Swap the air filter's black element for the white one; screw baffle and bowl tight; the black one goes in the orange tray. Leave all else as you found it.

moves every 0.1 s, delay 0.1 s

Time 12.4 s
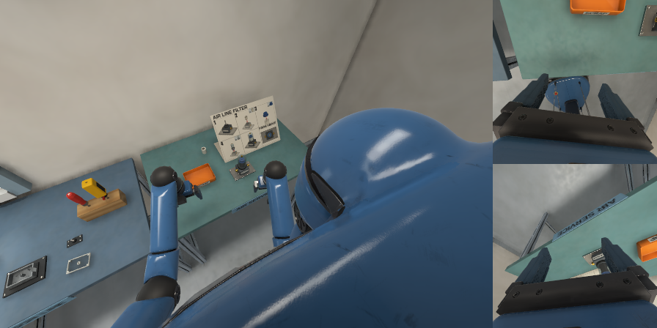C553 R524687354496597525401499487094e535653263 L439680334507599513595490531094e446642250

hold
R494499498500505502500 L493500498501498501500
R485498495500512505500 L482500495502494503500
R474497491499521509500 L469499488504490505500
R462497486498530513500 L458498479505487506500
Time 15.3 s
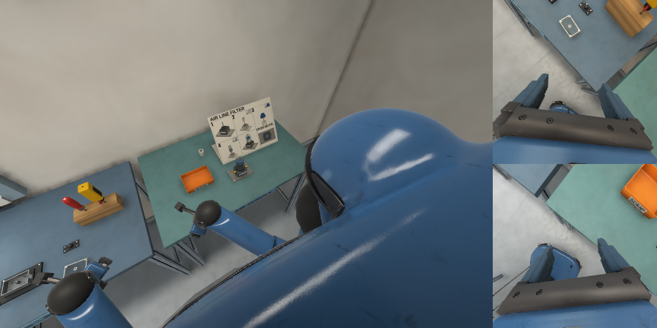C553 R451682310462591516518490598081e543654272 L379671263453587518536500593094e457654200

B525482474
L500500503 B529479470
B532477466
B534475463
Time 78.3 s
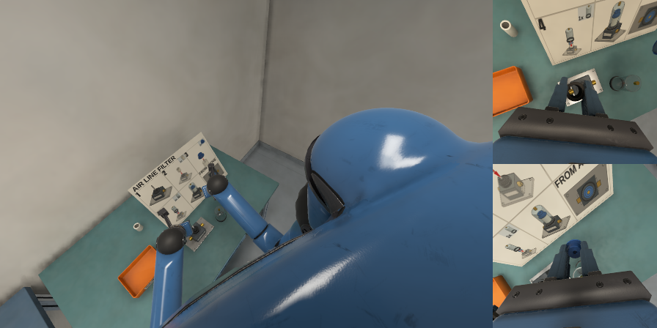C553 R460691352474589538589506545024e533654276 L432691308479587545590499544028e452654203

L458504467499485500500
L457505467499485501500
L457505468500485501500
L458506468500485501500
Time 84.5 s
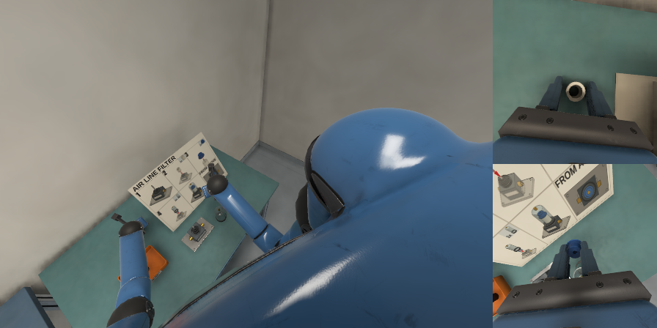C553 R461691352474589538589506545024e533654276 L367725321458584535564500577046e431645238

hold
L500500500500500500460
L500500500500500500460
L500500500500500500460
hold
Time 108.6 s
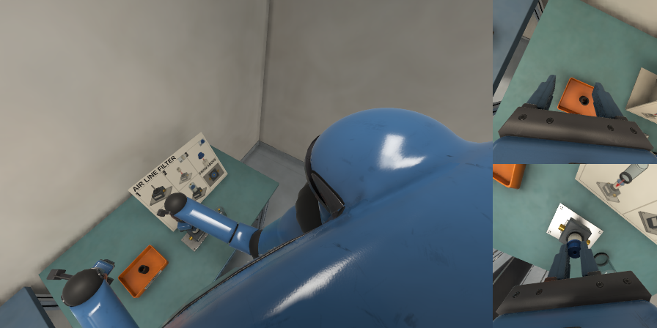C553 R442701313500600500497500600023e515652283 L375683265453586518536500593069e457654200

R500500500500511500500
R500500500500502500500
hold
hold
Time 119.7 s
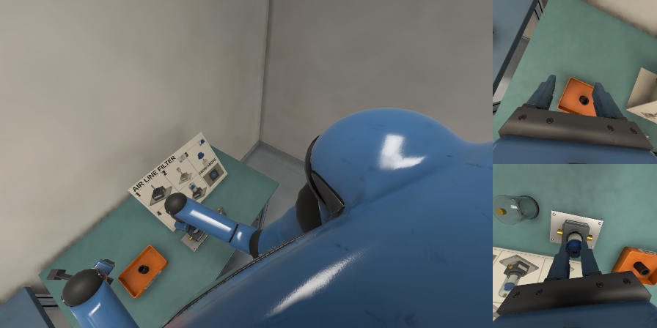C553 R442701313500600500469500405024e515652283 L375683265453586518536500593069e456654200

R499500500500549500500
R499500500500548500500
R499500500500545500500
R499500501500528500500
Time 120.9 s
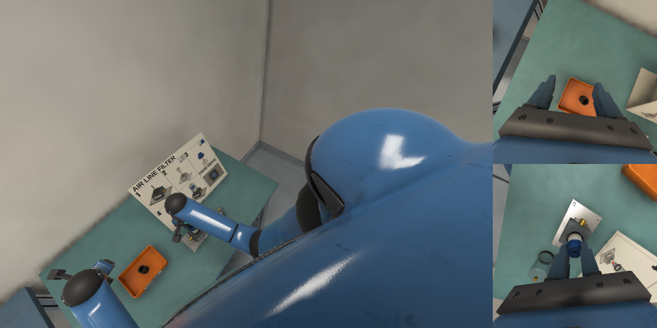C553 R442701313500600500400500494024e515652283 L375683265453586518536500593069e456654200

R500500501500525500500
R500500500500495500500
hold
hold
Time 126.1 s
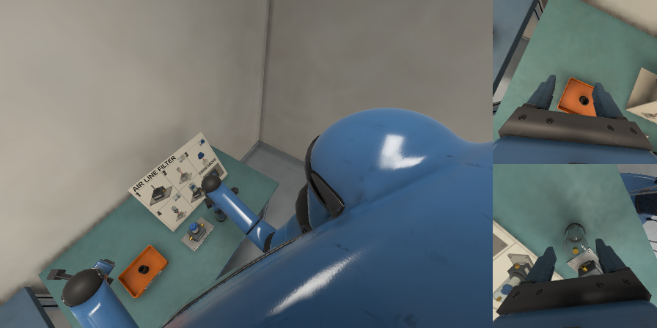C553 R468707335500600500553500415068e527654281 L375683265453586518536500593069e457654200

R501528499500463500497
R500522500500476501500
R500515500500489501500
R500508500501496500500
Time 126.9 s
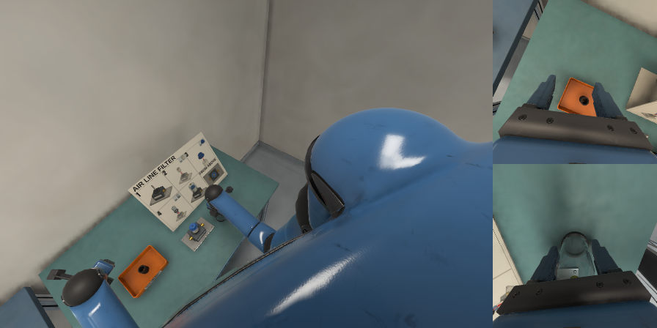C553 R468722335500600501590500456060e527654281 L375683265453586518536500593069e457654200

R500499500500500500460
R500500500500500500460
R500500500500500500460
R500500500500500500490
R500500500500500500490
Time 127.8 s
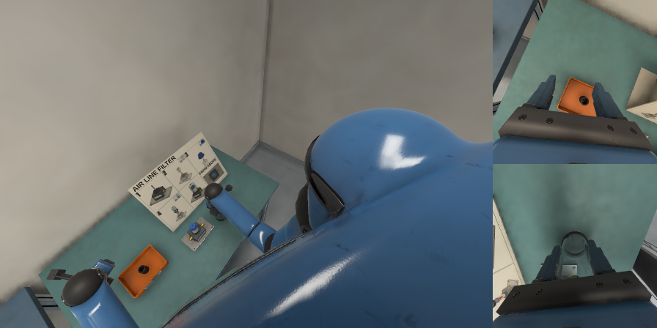C553 R469717334500600501592500462049e528654280 L375683265453586518536500593069e457654200

R499452499499481500500
R499451499500480500500
R495456496500478500500
R490464491501476501500
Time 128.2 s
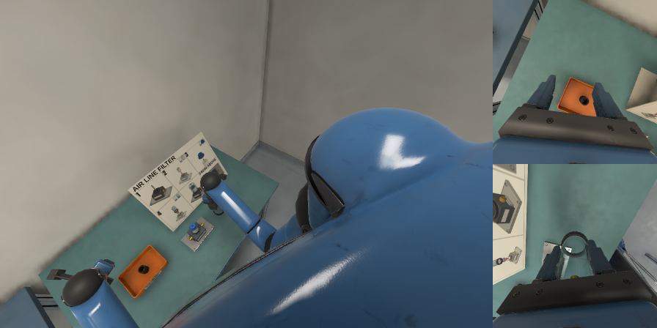C553 R468697334499600501599501489048e527654281 L375683265453586518536500593069e457654200

R482474486502472502500
R474484480502468502500
R468491475501465501500
R463497471500462500500
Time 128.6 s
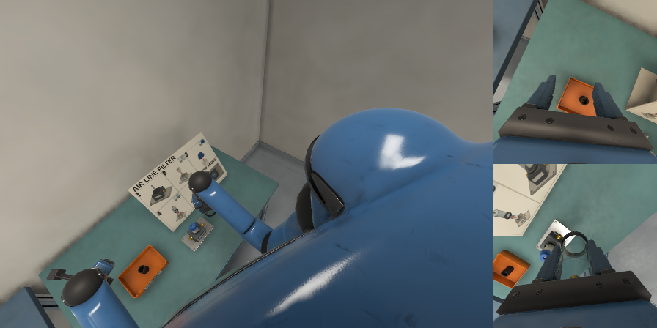C553 R459687327497600503594502534048e524653282 L375683265453586518536500593069e457654200

R464500472500464499500
R468501475500469498500
R477505482499478498500
R487510490498488498500
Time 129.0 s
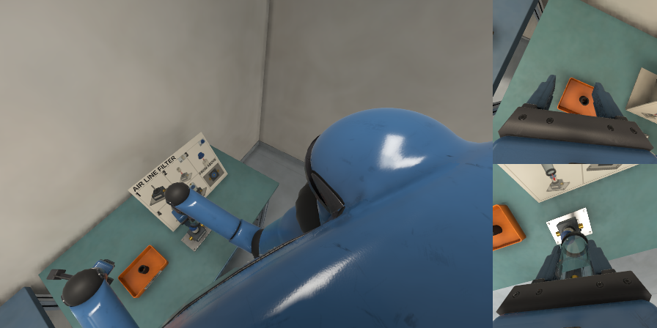C553 R444687315498600501565500576048e516652283 L375683265453586518536500593069e457654200

R495509496499494499500
R498504499
hold
hold
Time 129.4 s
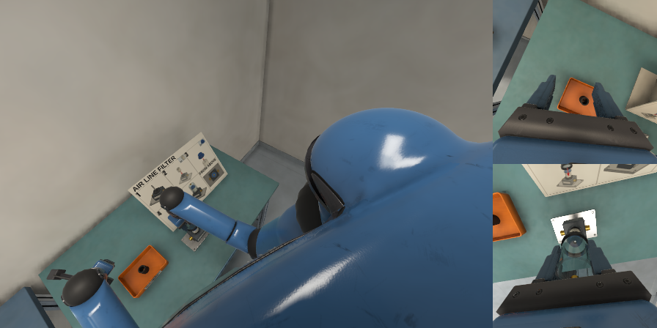C553 R442690313500600500558500581048e513651283 L375683265453586518536500593069e457654200

hold
R500507500
R500516500
R501523500
R501527500
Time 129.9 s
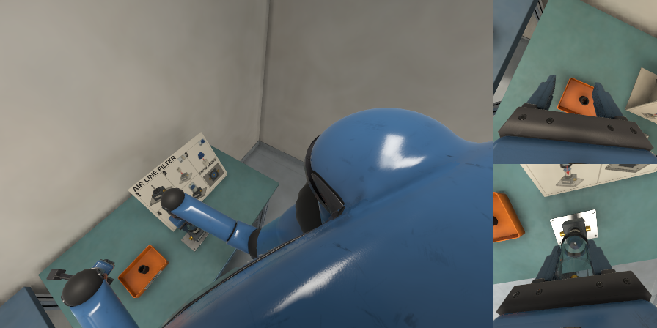C553 R442694313500600500558500581048e514651283 L375683265453586518536500593069e457654200

R501525500
R500520500
R500514500
R500509500
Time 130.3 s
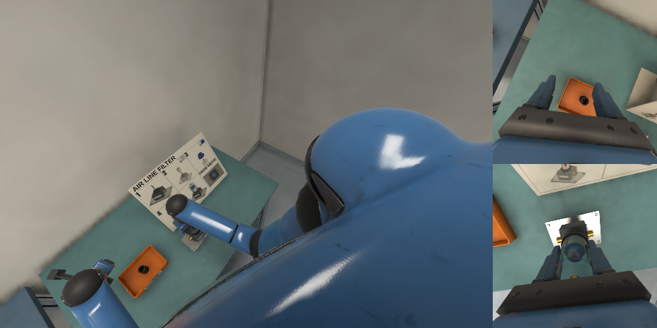C553 R442706313500600500559500581048e516652283 L375683265453586518536500593069e457654200

R500506500
R500505500
R500503500
hold
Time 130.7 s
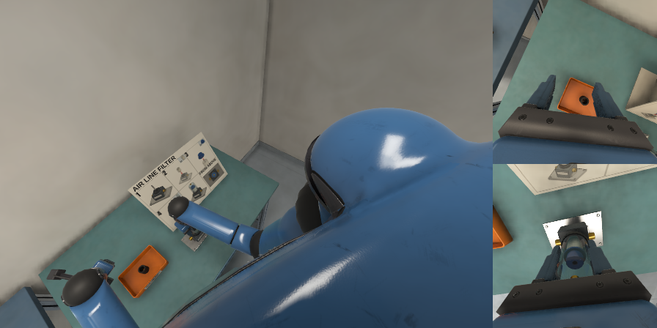C553 R442708313500600500558500581049e516652283 L375683265453586518536500593069e457654200

hold
R499502501500523500500
R500502501500546500500
R500502501500554500500
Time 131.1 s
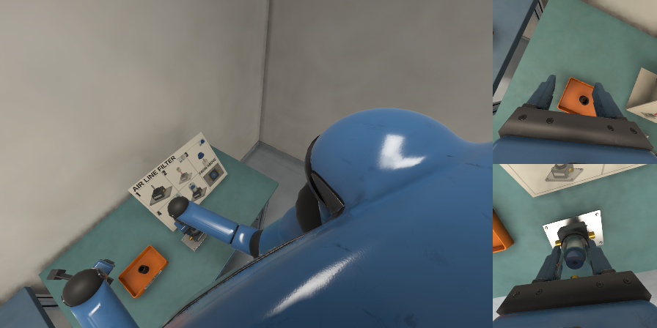C553 R442708314500600500569500572048e515652283 L375683266453586518536500593069e456654200

R500502501500555500500
R500502500500555500500
R500502500500555500500
R500502500500555500500
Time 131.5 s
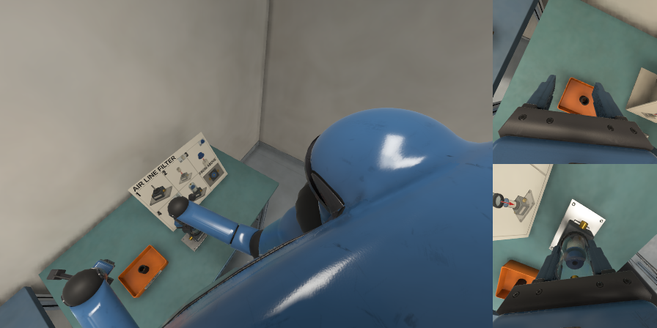C553 R442708314500600500600500499048e516652283 L375683266453586518536500593069e457654200

R500502500500555500500
R500502500500556500500
R500502500500556500500
R500502500500555500500
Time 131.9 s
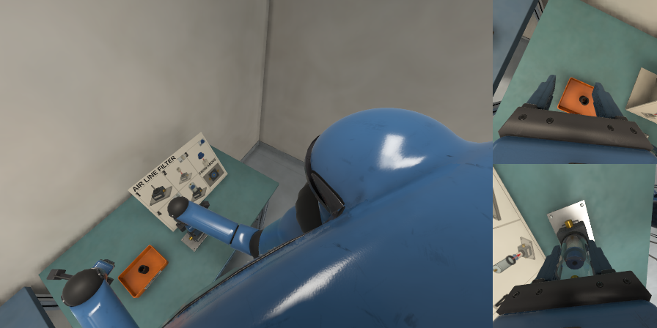C553 R442708314500600500566500425048e515652283 L375683266453586518536500593069e457654200

R500502500500555500500
R500502500500555500500
R500502500500555500500
R500502500500555500500
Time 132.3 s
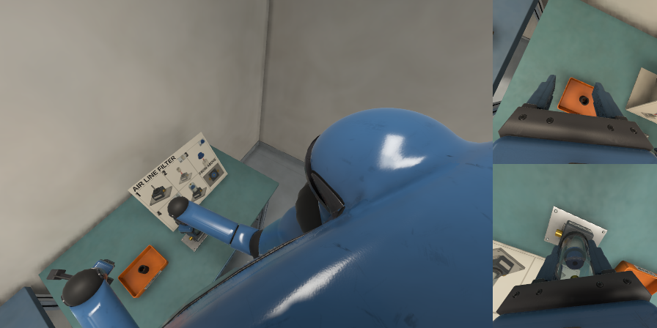C553 R442708313500600500489500401048e515652283 L375683265453586518536500593069e457654200

R500502500500555500500
R500502500500555500500
R500502500500555500500
R500502500500555500500
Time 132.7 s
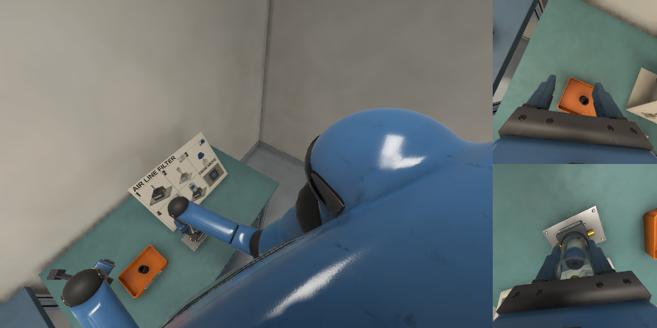C553 R442708313500600500419500441048e515652283 L375683265453586518536500593069e456654200

R500502500500556500500
R499502500500555500500
R499502500500555500500
R499502500500555500500
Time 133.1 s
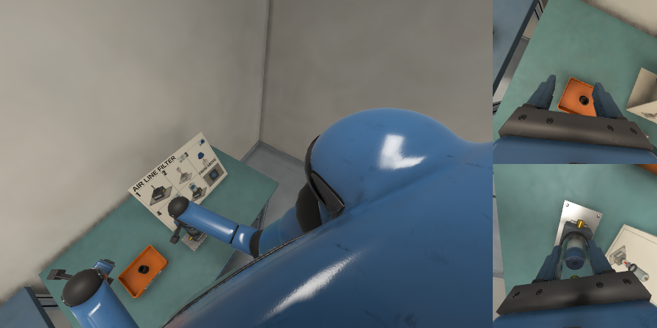C553 R442708313500600500402500520048e515652283 L375683266453586518536500593069e456654200

R499502500500555500500
R499502500500555500500
R499502500500555500500
R499502500500555500500
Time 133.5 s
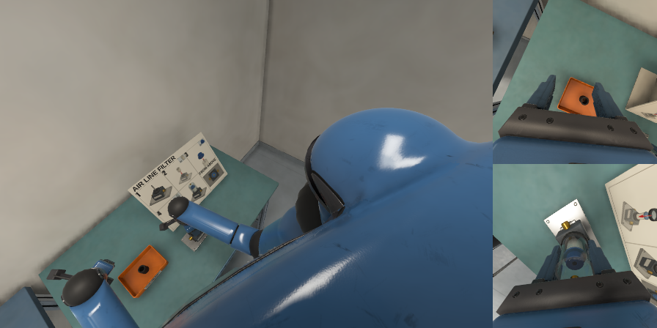C553 R442708313500600500458500591048e515652283 L375683266453586518536500593069e456654200

R499502500500552500510
R499502500500533500500
R499502500500512500500
hold
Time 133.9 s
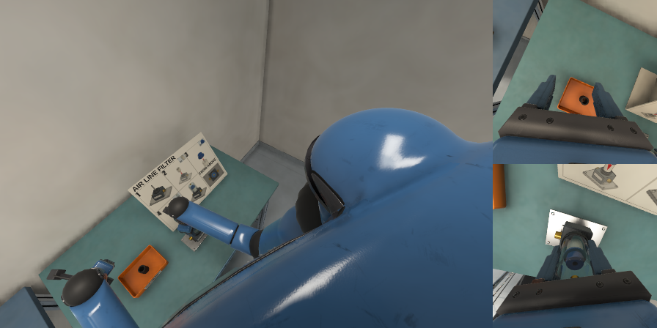C553 R442709313500600500516500599053e515652283 L375683265453586518536500593069e456654200

hold
hold
R501499500
hold
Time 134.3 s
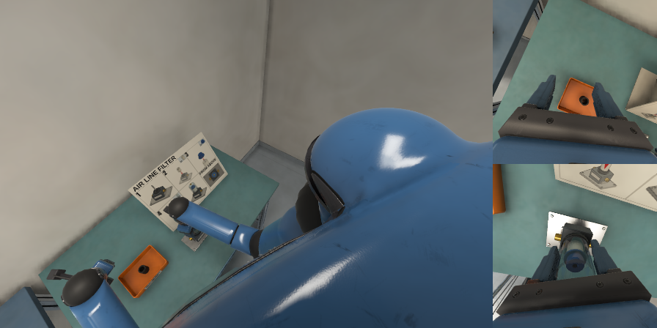C553 R442709313500600500518500598058e516652282 L375683265453586518536500593069e457654200

hold
hold
R500500500500477500500
R500500500500454500500
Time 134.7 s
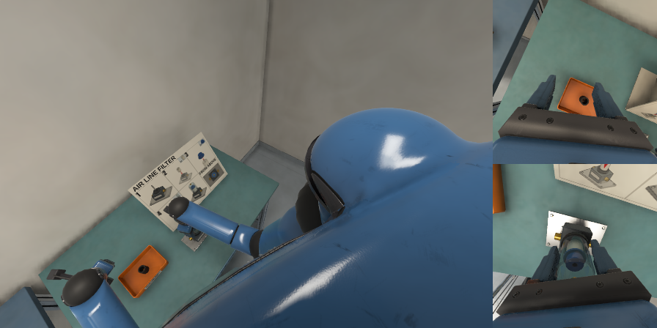C553 R442709313500600500513500599058e516652283 L375683265453586518536500593069e457654200

R500500500500447500500
R500499500500446500500
R500499500500445500500
R500499500500445500500
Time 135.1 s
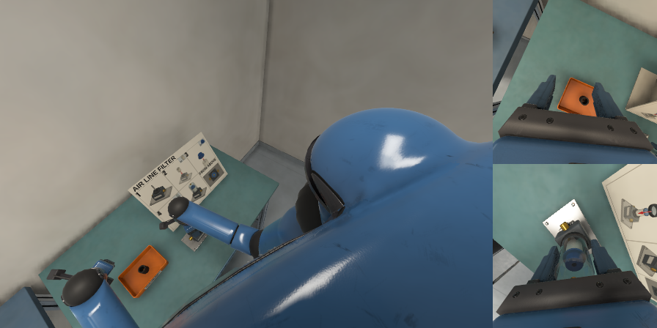C553 R442709313500600500437500577058e516652283 L375683265453586518536500593069e457654200

R500500500500446500500
R500500500500446500500
R501500500500446500500
R501499500500446500500
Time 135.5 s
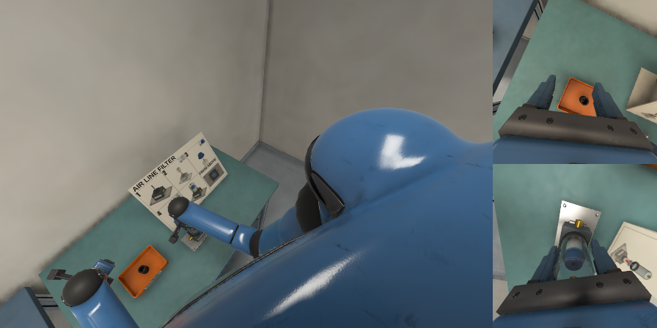C553 R442709313500600500400500505058e516652283 L375683265453586518536500593069e457654200

R500499500500446500500
R500500500500446500500
R500500500500445500500
R500500499500445500500
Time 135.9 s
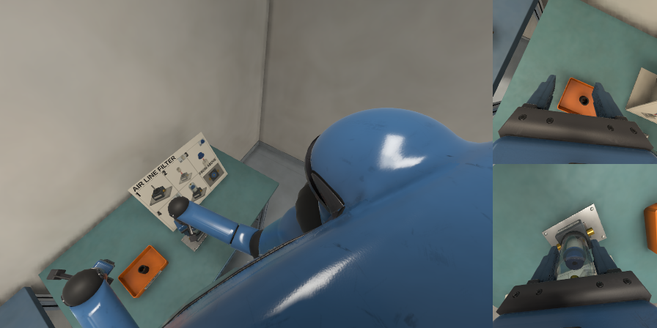C553 R442709313500600500429500430058e516652283 L375683265453586518536500593069e457654200

R500499500500446500500
R501499500500446500500
R500499500500446500500
R500500500500446500500
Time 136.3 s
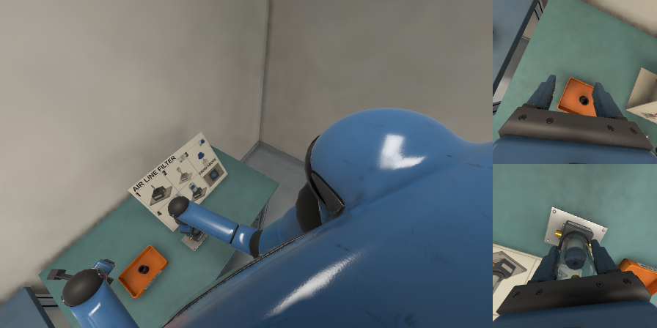C553 R442708313500600499504499400058e516652283 L375683265453586518536500593069e457654200

R500500500500446500500
R500500500501446500500
R500499500501446500500
R501499499500445500500
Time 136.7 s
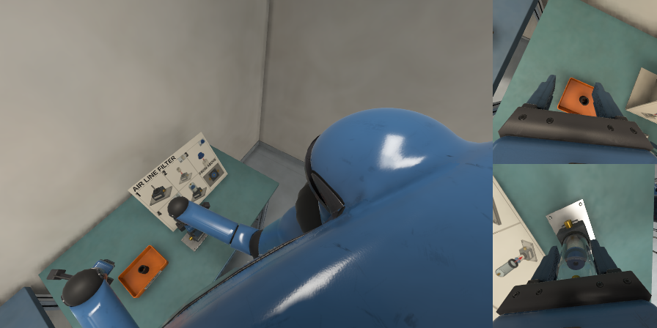C553 R442708313500600500577500436058e516652283 L375683265453586518536500593069e457654200

R501499499500445500500
R500500500500450500460
R500500500500470500460
R500499500500495500460
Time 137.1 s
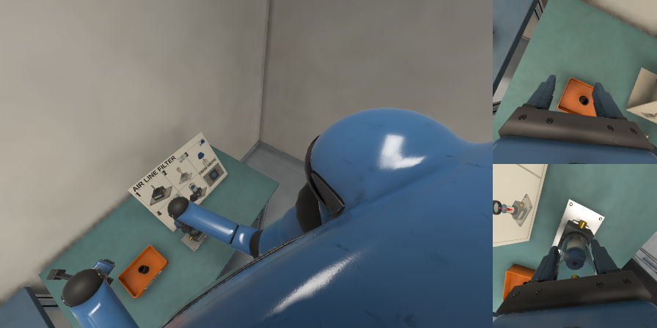C553 R442708313500600500600500506058e516652283 L375683265453586518536500593069e457654200

R500500500500523500500
R500500500500544500460
R500500500500553500490
R500500500500554500490
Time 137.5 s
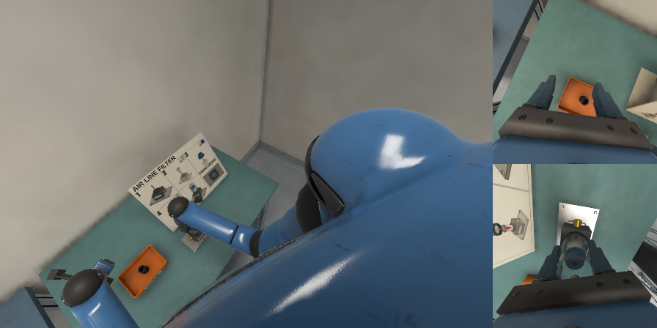C553 R442708313500600500589500455048e516652283 L375683265453586518536500593069e457654200

R500500500500554500490
R500500500500554500500
R500500500500554500500
R500500500500554500500
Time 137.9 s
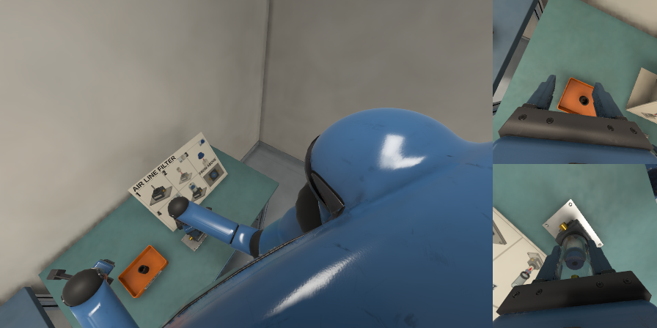C553 R442708313500600500537500407048e516652283 L375683265453586518536500593069e457654200

R500500500500554500500
R500500500500554500500
R500500500500554500500
R500500500500554500500
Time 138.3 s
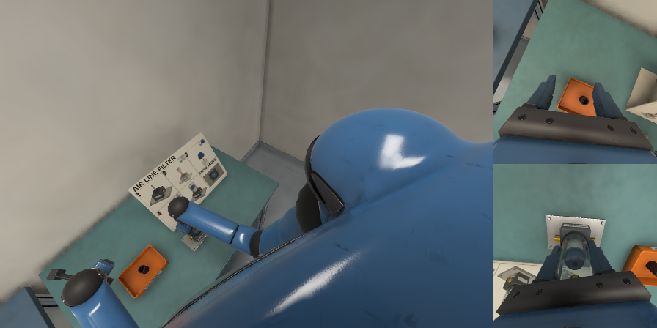C553 R442708313500600500457500410048e516652283 L375683265453586518536500593069e457654200

R500500500500554500500
R500500500500554500500
R500500500500555500500
R500500500500555500500
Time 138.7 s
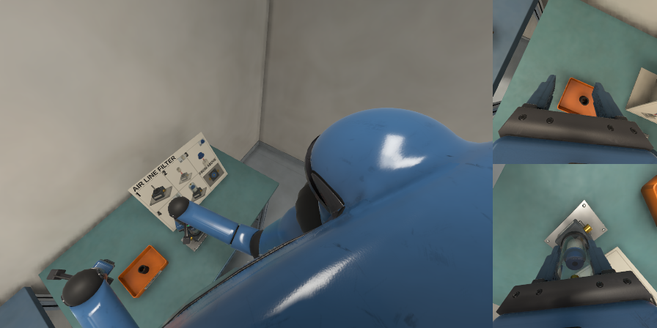C553 R442708313500600500404500470048e516652283 L375683265453586518536500593069e457654200

R500500500500554500500
R500500500500554500500
R500500500500554500500
R500500500500554500500
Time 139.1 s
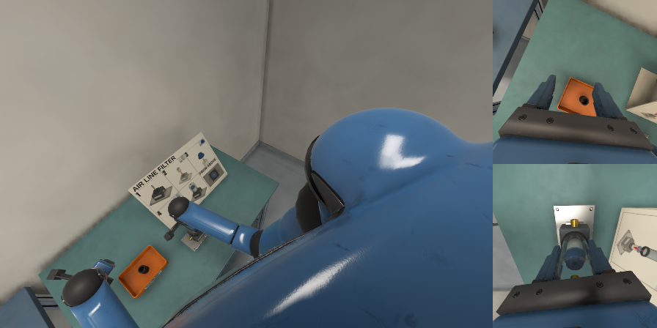C553 R442709313500600500414500551048e516652282 L375683265453586518536500593069e457654200

R500500500500554500500
R500500500500554500500
R500500500500554500500
R500500500500550500510
